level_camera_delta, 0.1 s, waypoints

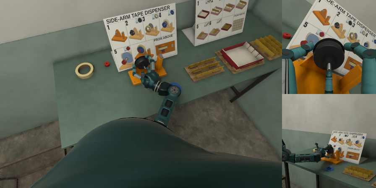R 10 595 517, -36 0 93, 93 -2 36, 82, tips 0 -49 152, 42 24 152, -43 25 152. Base. Camera 706, 0 88 48, 100 0 0

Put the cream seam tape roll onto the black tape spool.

R502500493500500501508t500496500i505503500m498501500 B500500500
